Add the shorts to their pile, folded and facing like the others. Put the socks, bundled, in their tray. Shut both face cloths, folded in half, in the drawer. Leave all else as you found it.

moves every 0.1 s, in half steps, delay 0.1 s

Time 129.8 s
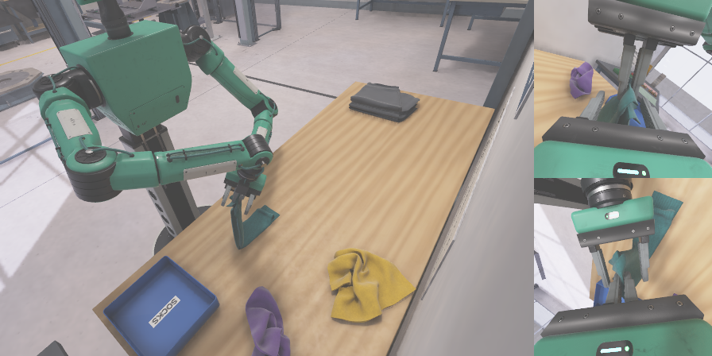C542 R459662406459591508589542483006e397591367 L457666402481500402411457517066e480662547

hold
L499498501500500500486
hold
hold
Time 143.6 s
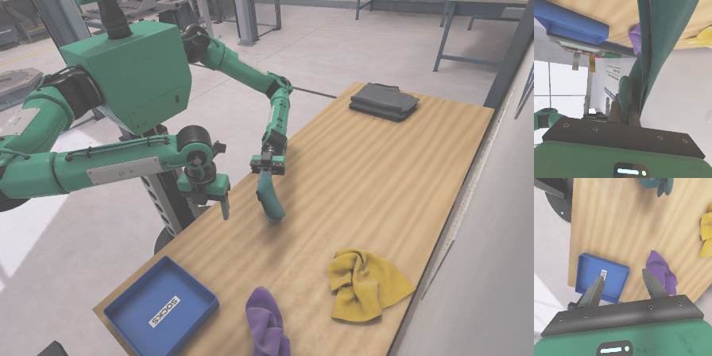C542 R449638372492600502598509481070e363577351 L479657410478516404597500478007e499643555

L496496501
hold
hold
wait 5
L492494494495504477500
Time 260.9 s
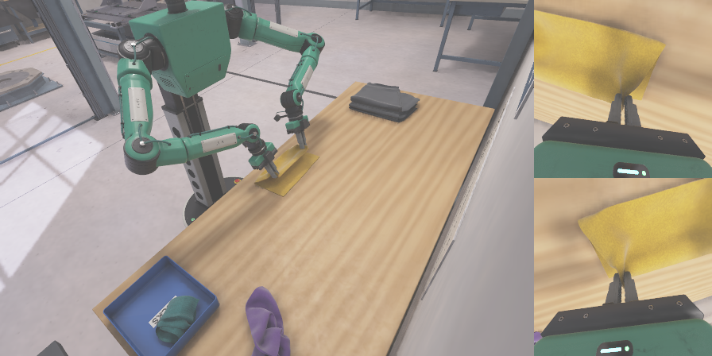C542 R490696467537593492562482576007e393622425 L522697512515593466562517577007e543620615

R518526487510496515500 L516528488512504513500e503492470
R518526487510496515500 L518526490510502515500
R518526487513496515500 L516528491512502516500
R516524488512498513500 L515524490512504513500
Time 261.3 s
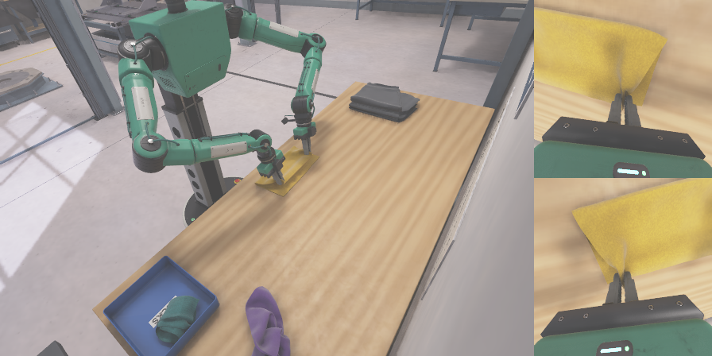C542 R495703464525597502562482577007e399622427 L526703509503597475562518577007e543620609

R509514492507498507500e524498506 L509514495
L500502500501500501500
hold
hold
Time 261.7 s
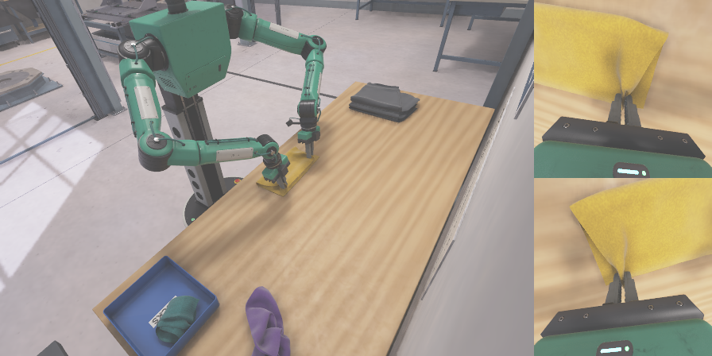C542 R496705463522597505562482577007e402621427 L527705508500597478562518577007e543620607

hold
hold
R500500500 L500500500
R500502500 L501502501
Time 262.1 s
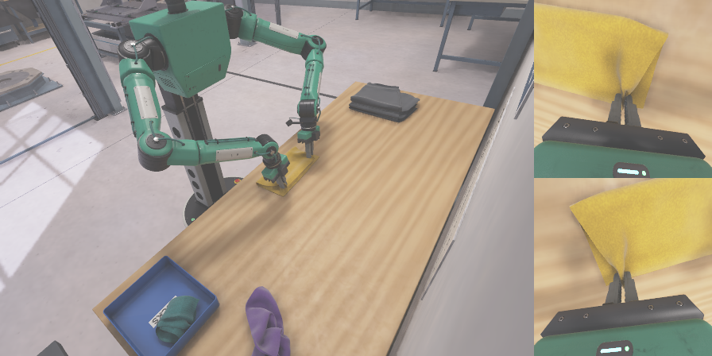C542 R496705463522597505562482577007e402621427 L527705508500597478562518577007e543620607

hold
R499498501
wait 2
R496498498500500503503 L501498504501500501503
R496500496501500504513 L501500507503502503513
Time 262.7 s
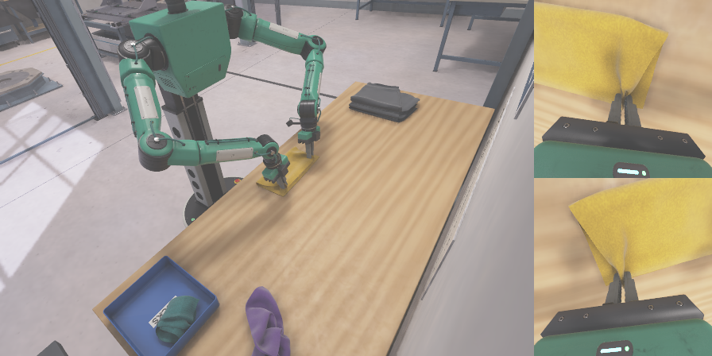C542 R496705463522597505562482577008e402622427 L527706508500597478562518577007e543620607

R496500496503500503500 L502500506503502503500
R495500494503500503511 L502498506503500503511
R492498494503498503500 L502496509503500503500
R492496494503498503510 L504496510503500503510
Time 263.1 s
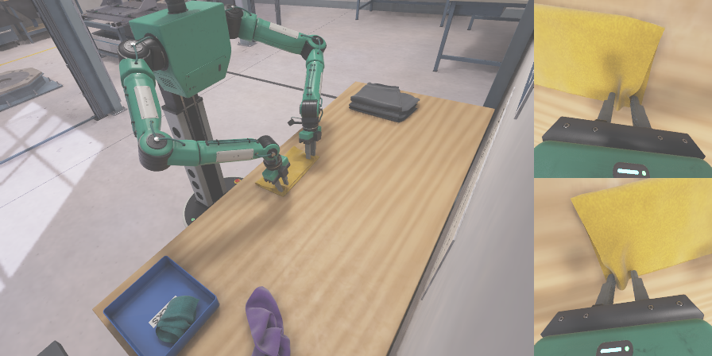C542 R495705462519598507562483576031e402621427 L528706510497598480562518577031e543620608

R492496494 L505496509
R492494494501500501511 L505496509501502501511
R492492494501500501500 L504492507501502501500
R493488493501500501500 L504486507503500503500
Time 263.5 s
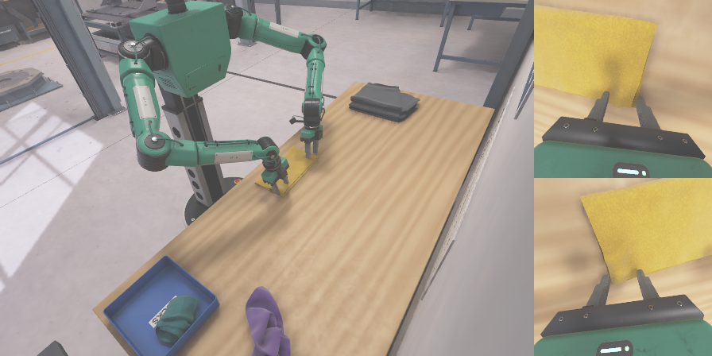C542 R494705460517598509562482577052e401621426 L530705512495598481562518576052e543619609

R492480494503500503500 L502480509503500503500
R492472497504498504500 L502474509503502503500
R493468498504498504500 L499468508504502504500
R493464498504500504500 L499464508504500504500e507478496
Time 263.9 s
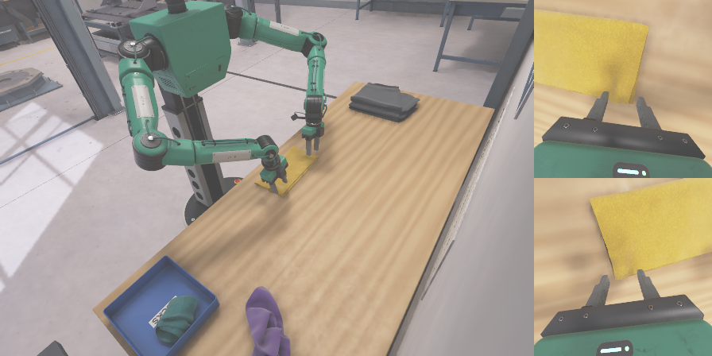C542 R492699459514598511562482577052e399618425 L531700513492598484562518576052e544616610

R492464497502500506500 L501464507504500504500
R493466498504498504500 L501466507504502504500
R496478501 L498478504
hold
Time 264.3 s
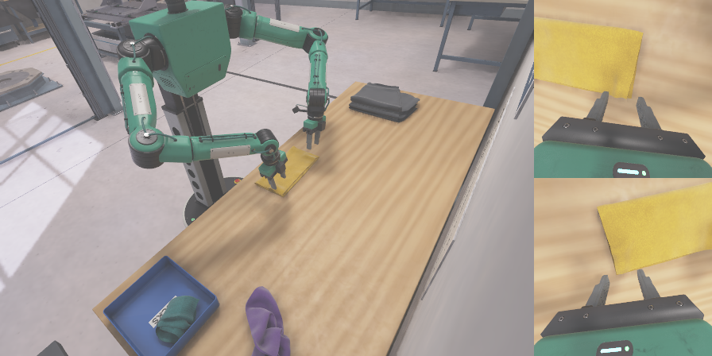C542 R491693458511598514562482577052e399615424 L531693514489598486562518576052e545612611

hold
hold
R471476483491492492500 L487478503495508491500
R443452465483484483500 L476456506488516481500
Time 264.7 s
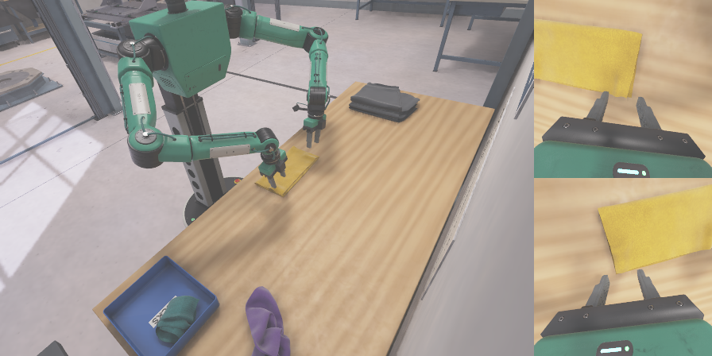C542 R489691457513598512559483579052e396614422 L530692514491598485565517574052e546612612

R430442460480480480500e411456469 L468446507486520475500
R432444462481480482500 L468448507486520475500
R436444461481480482500 L474450504486518478500
R439446461481480482500 L474452504486520478500
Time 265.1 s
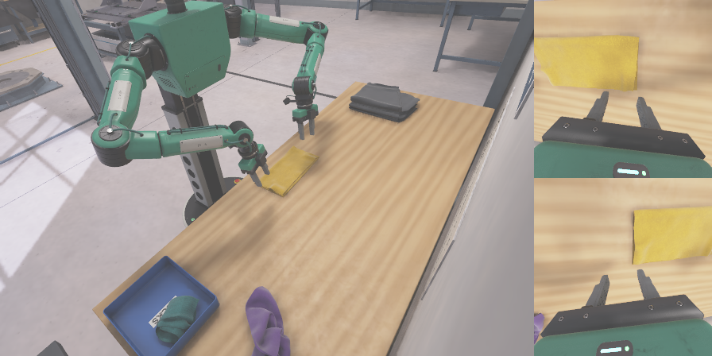C542 R475678448527596500544487589052e374605417 L524681516506596474577512562052e547607617

R437446462480480483500 L471450504486520478500
R436442463478480482500 L470448505486520478500e504480510
R436442463480480480500 L471448504484520476500e502480506
R440448465483482483500 L473452505486518478500
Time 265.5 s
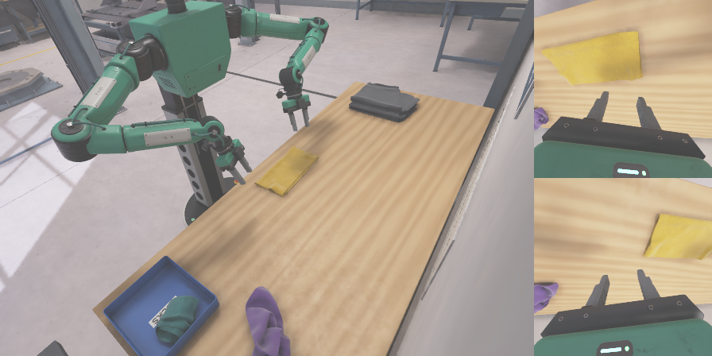C542 R461666439541591491529496596052e351597418 L518669516518591462588503548052e548603620

R463468479489490491500 L483472505494510487500
R490488495
L503500500
R503500500500500500500 L501500501499500501500
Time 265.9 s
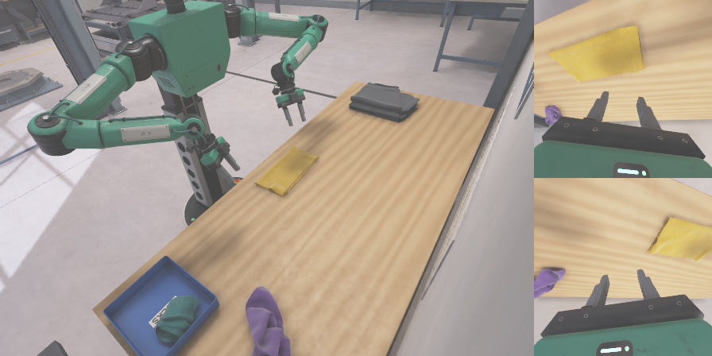C542 R456662436545588489524500597052e343594419 L516666516521588458590499544052e548603620

hold
hold
hold
hold
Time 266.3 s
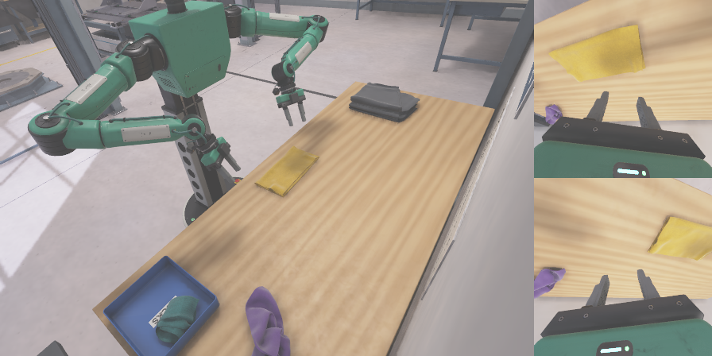C542 R456662436546588489524500597052e343594419 L516666516521588458590500544052e548603621

hold
R501498504
hold
hold
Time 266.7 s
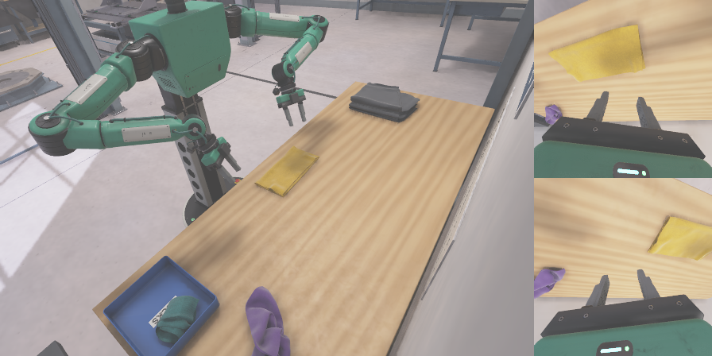C542 R456662436546588489524500597052e343594419 L516666516521588458590500544052e548603621

hold
B501498500
B503493500
B506486500
B510478500
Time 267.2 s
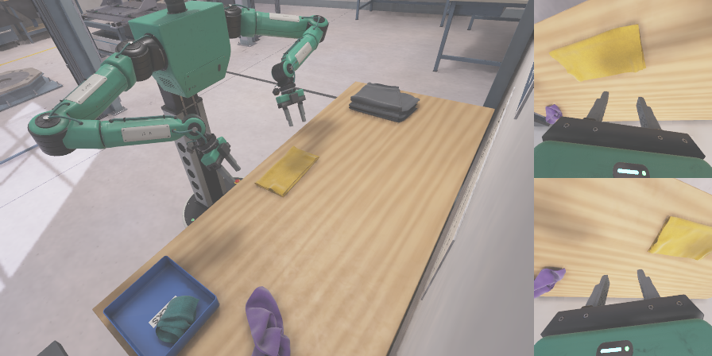C542 R456662435546588489524500597052e342594416 L516666515521588457590500544052e547603617

B513470499
B516463499
B519458499
B522453499
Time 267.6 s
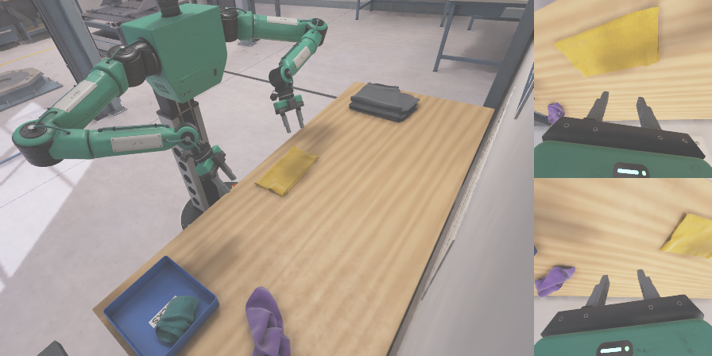C542 R452662419545588489524500597052e338594400 L511666499521588458590500544052e542603600

B524447499
B525443500
B526441499
B527438499
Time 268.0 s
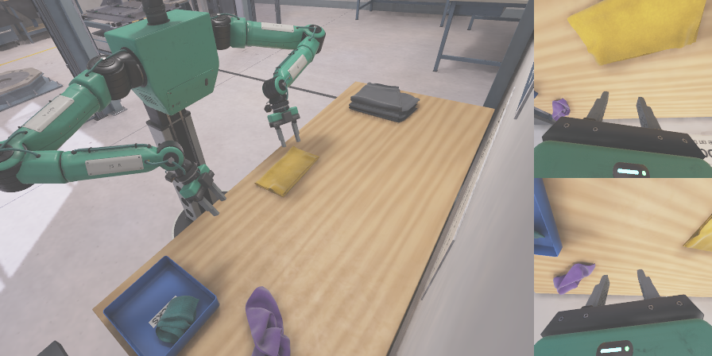C542 R445662394545588489524500597052e330594374 L505666474520588458590500544052e536603574

B528437499
B528437499
B528438499
B527439499
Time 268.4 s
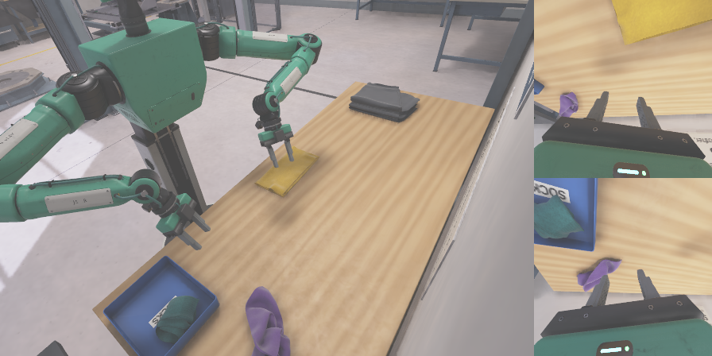C542 R436662364546588489525500597052e322594344 L496666444520588458590500544052e528603544

B526442499
B524446499
B522451499
B520455499
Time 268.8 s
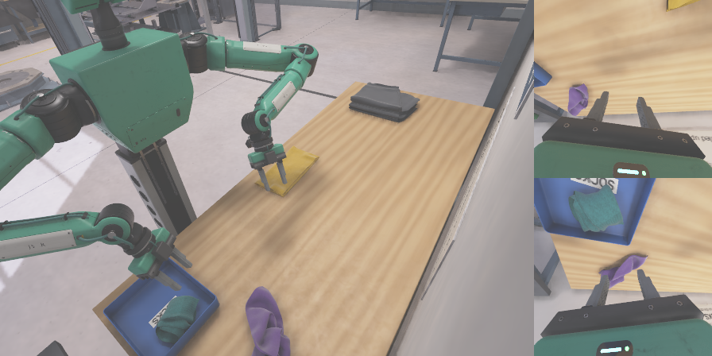C542 R428662337546588489525500597052e314594319 L489666416520588458590500543052e521603518

B517461499
B514468499
B511475500
B508482500
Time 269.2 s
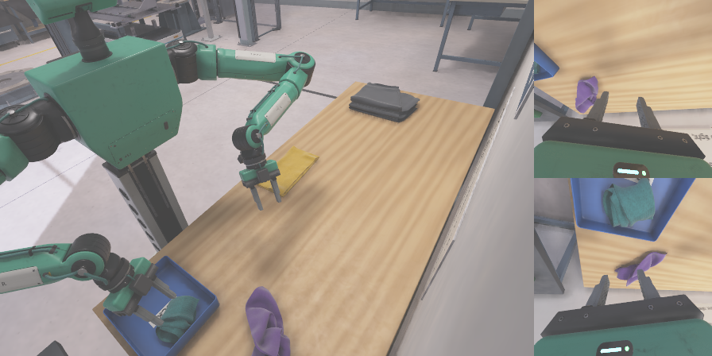C542 R423662320546588489525500597052e310594303 L484666399520588458590500543052e517603503

B505490500
hold
L501498504
hold
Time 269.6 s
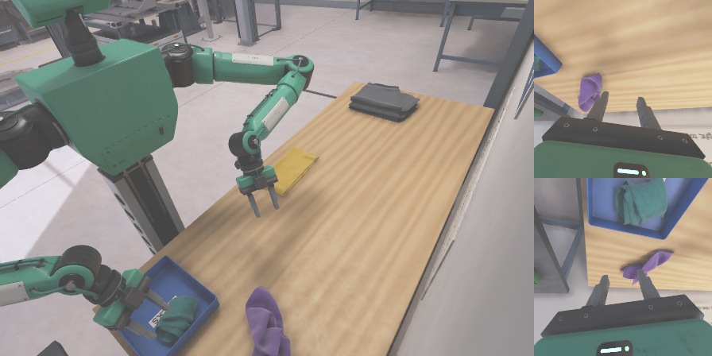C542 R423662316545588488525500597052e309594301 L483666396520588458590500543052e516603500

hold
hold
R523508495510504502497 L494510481504514499500
R544514492518508502500 L488522465510528499500
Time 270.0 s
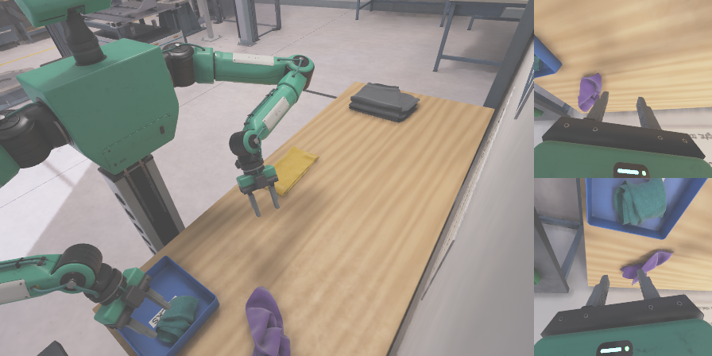C542 R425663316545589490526497596049e311595300 L483667394519589458592499539052e516603498

R553518490521510502500 L488528460513532499500
R552518488522510504496 L486528458513532499497
R550516490522510504500 L485526460511532498500
R550516490521510502500 L485524460511532498500
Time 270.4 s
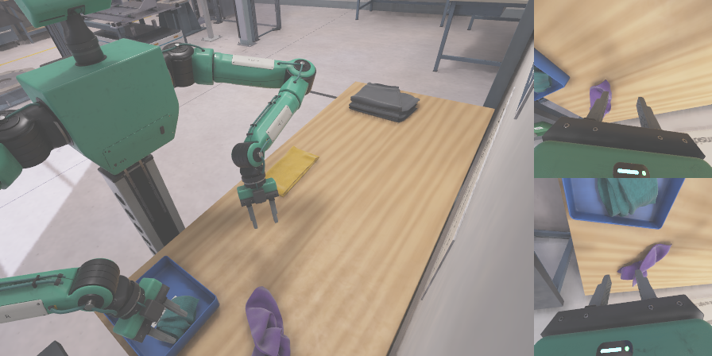C542 R437667313542591503534482592045e323598298 L480673384509592463599496515049e516603486

R550516490521510502500 L486526461511532498500
R550516490521510502496 L486526461511532498500e492496437
R552516488521510502500 L486526461511532498500e490492436
R552516488521510502500 L486526461511530498500e486498434
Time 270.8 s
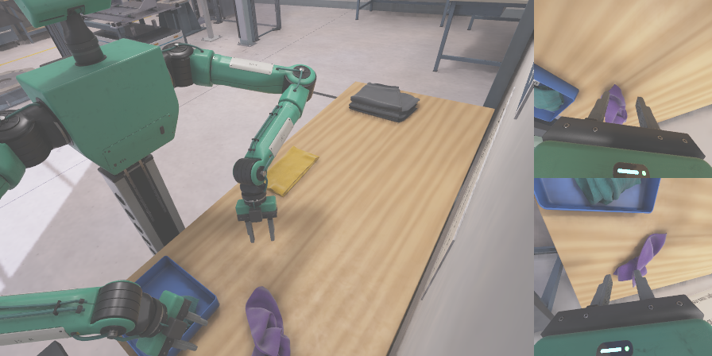C542 R446671310541590513541469586041e334603298 L478679376503595469600494493049e515602472

R551516491521510502500 L486524461513530499500
R551516491520510504495 L486524461513532499497
R550514490520510504500 L488524463511532498500
R550514490521510502500e563520510 L488526463511532498500
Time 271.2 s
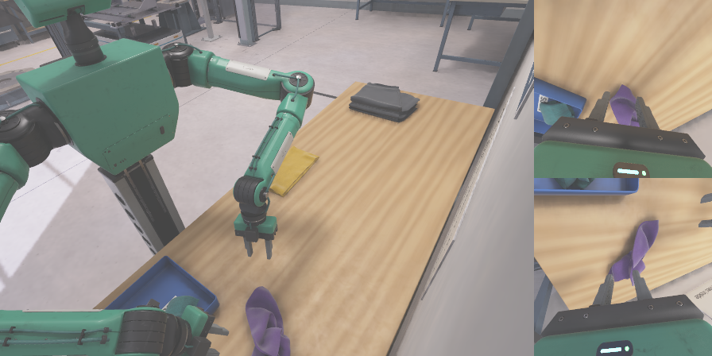C542 R458675307539589525548457577036e347608299 L475685367498598479595495469046e511603459

R553514490521510502500 L488526463511532498500
R553514490521510502496 L489526461511532498500
R550516490521510502500 L489526461511532498500
R546514491520508504500 L490524466511528498500
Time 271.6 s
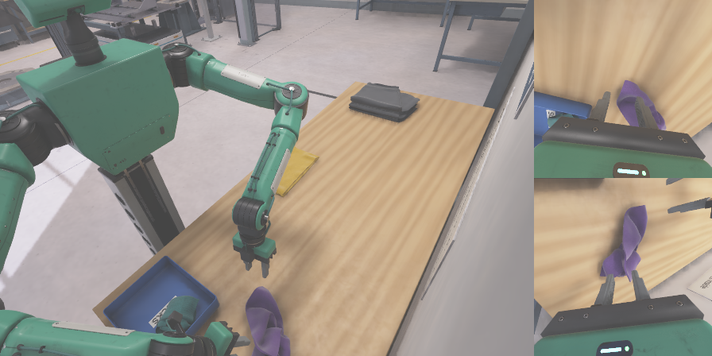C542 R470679305540584537555446564032e360613302 L473691358495599489584498446046e504605445

R529506496511506501500 L492512480506518497500
R510500502503502500500 L497502497501506499500
hold
hold
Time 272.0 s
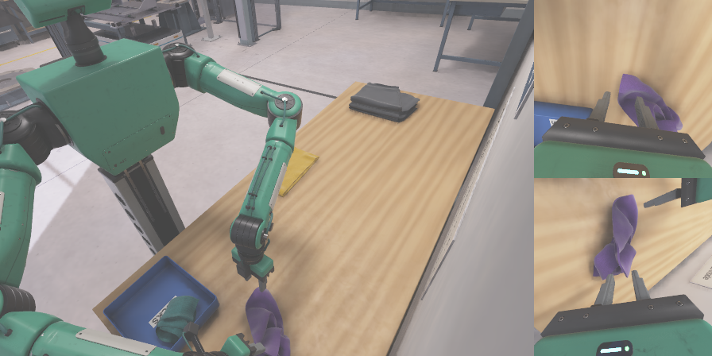C542 R475681303540582542557442558032e365614304 L471694354494600494577500437046e501606441

hold
L500498500
hold
L500496503
